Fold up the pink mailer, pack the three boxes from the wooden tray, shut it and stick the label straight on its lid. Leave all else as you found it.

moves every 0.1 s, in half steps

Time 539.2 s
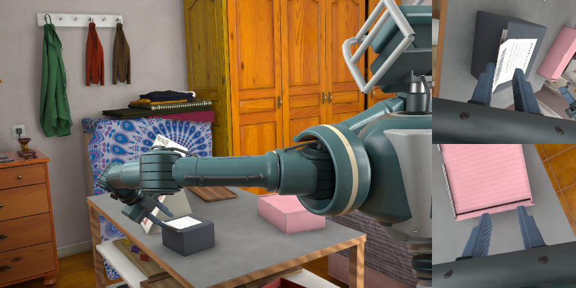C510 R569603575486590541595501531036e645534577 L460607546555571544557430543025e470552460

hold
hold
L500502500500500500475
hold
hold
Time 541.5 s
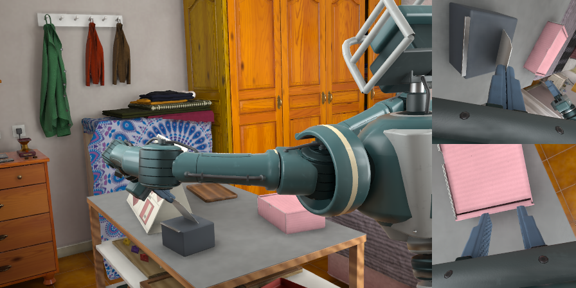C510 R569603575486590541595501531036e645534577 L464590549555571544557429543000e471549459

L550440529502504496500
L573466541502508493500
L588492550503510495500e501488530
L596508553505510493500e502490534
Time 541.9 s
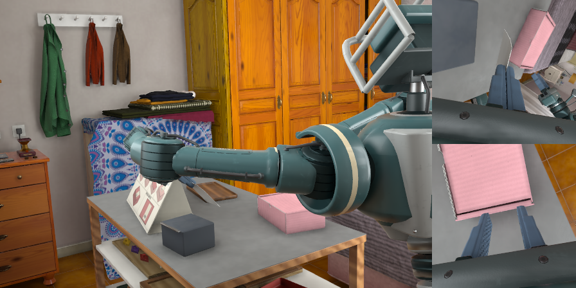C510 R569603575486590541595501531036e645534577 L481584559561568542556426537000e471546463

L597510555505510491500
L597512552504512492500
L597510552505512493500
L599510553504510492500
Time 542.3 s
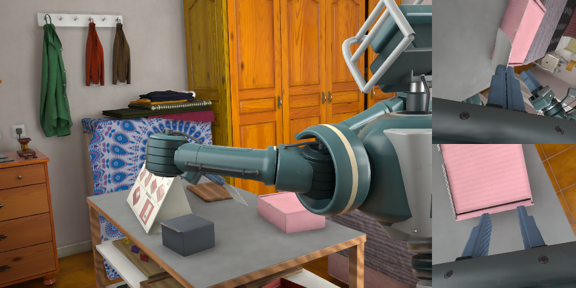C510 R569603575486590541595501531036e645534577 L503587571568563538555422530000e472546473

L597512555504510492500
L597512555504510492500e519500564
L597510555506510492500
L597510552506510492500
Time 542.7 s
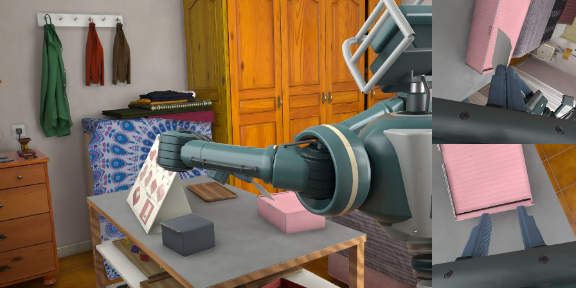C510 R569603575486590541595501531036e645534577 L525589583575557534552418523000e476547488

L597510552504512492500
L593510553504510492500
L589510548505508493500
L574508540503508495500
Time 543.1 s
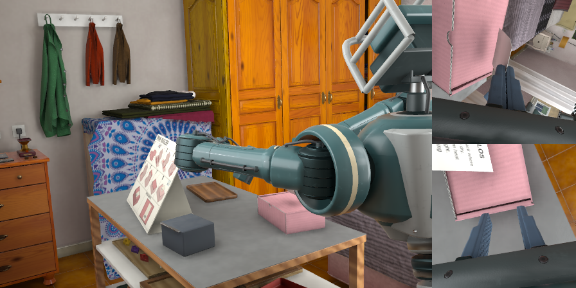C510 R569603575486590541595501531036e645534577 L546592594580552529549414517000e484551503

L557504531502506496500
L534504519503504497500
L514502507
L501500502
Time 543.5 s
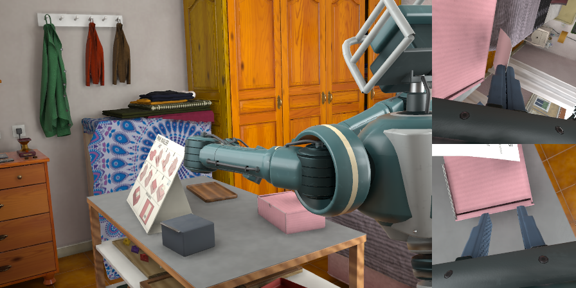C510 R569603575486590541595501531036e645534577 L552592597582550528548413514000e489553509

hold
hold
L497514500
L497528500500498500500
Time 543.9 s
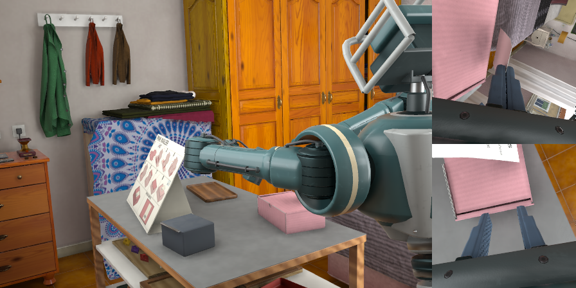C510 R569603575486590541595501531036e645534577 L552594597582550528548413515000e489554509

L496532498
L496528498
L490526498
L486524496
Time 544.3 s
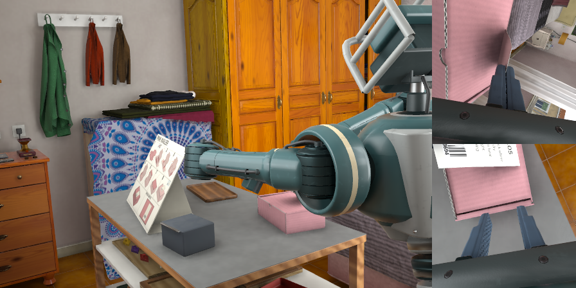C510 R569603575486590541595501531036e645534577 L550601597582550529548413515000e489557509

L485526494e497504497
R500500503 L486528496e499510498
R496502514 L490528498e500516500
R490504529 L493530498
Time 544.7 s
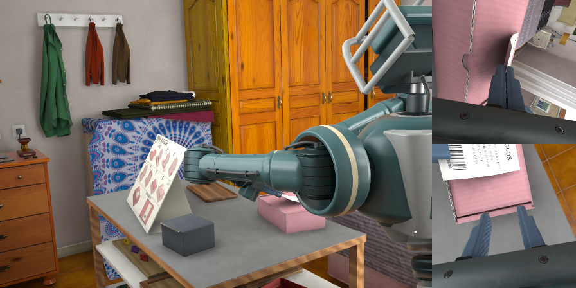C510 R568604577486590541595501531036e645534577 L548607596582550529548413515000e488560508

R482508551 L494526499
R476510572 L496524498
R473510580 L499514498
R474512579500502500500
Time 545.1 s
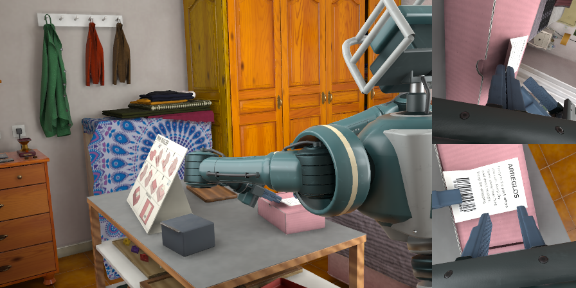C510 R563606593486590541595500531036e644538578 L547611596582550529548413515000e488563508

R480520561
R487528537e486516501
R493530516e490510500
R497524505
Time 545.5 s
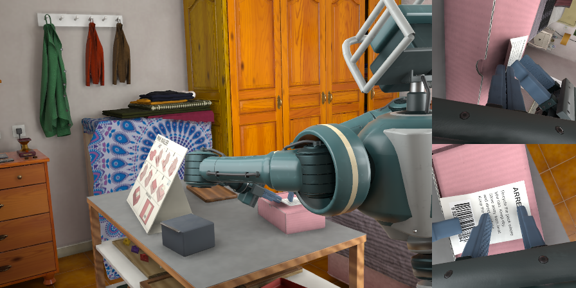C510 R561611600487590541595500530036e640542579 L547611596582550529548413515000e488562508

R500514500
hold
hold
L501500502499500498510
L501500502499500498509
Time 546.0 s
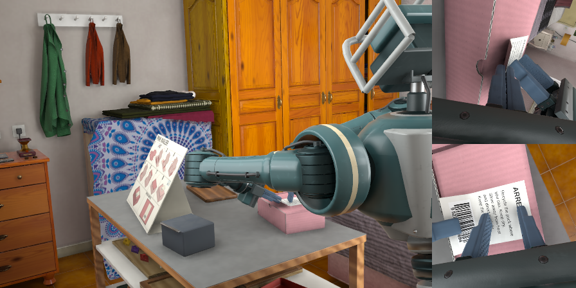C510 R560611600486590541595500531036e640542579 L547611596582550529548413515001e489562508

L500500500
hold
L493496498
L482490494
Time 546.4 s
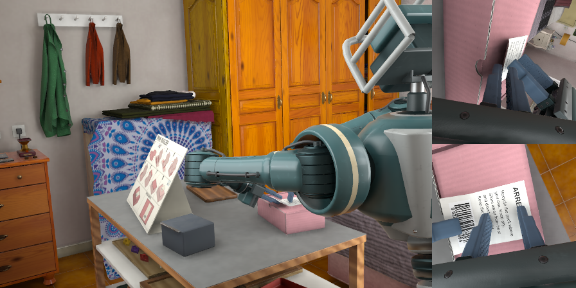C510 R560611600486590541595500531035e640542578 L547611596582550529547413515008e488562508

L478480495
L487472497
R503510500497500500500 L505484503500502500500
L516510507
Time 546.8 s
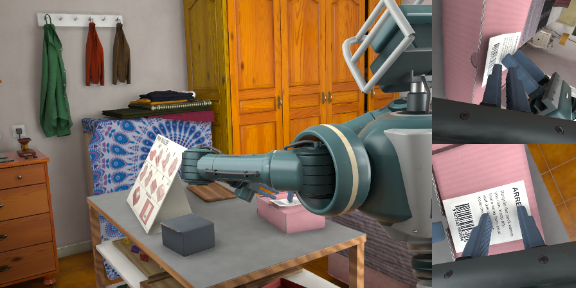C510 R560611600486590541595500531035e640542578 L544606595582550529547413515008e487560507

L519528508
L509528505
L501520502
L500510500
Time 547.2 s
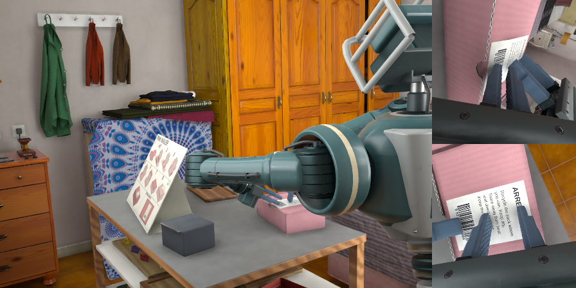C510 R560611600487590541595500531036e640542579 L547611596582550528547413515008e489563509

hold
hold
R503494500 L500488500498500501516
R503474497 L494470499
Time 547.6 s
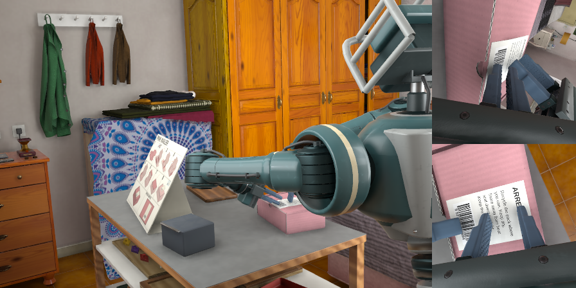C510 R561611600487590541595500531036e640542578 L547611596582550528548413515012e489563508

R504436486 L470448491
R509408470 L441436479
R512398461 L424436474
R512406461 L421444474
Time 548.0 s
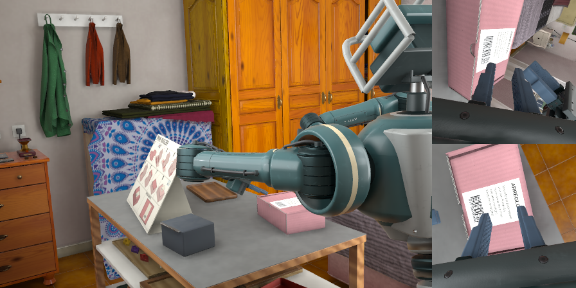C510 R562593595486590541595501531036e644533577 L536598592582550528548414515024e484556503

R510430471 L439460480
R506456482 L463476487
R504480492 L483490496e498490494
Le500494500
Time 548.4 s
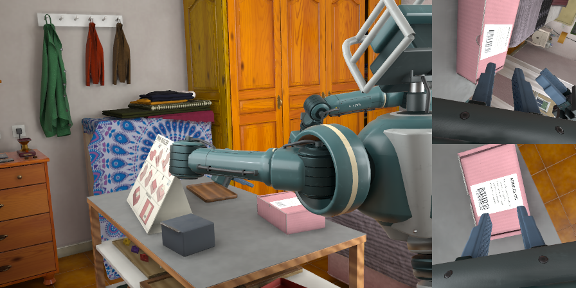C510 R564582590486590540595501531036e646527575 L526592589582550528548413515024e481553498

hold
hold
hold
hold
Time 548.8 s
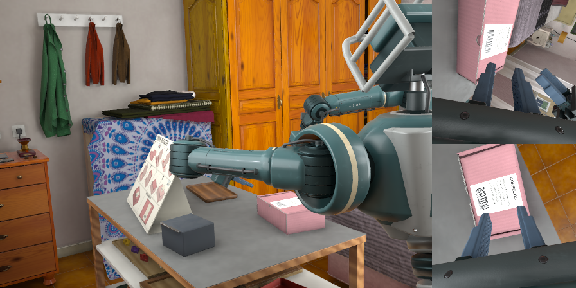C510 R564582590486590540595501531036e646527575 L526592589582550528548413515024e481553499

hold
hold
hold
hold
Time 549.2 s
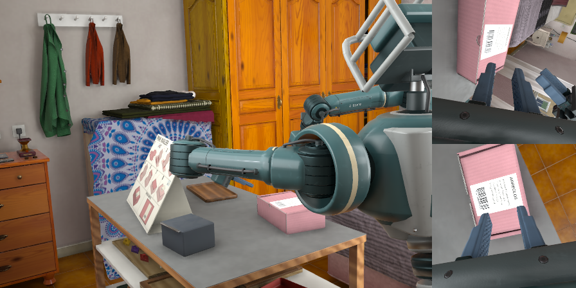C510 R564582590486590540595501531036e646527575 L526592589582550528548414515024e481553499

hold
hold
hold
hold
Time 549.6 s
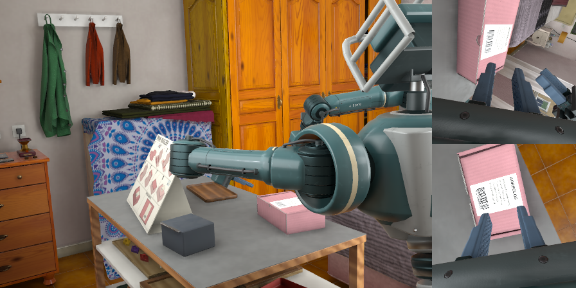C510 R564582590486590540595501531036e646527575 L526592589582550528548414515024e481553499

done
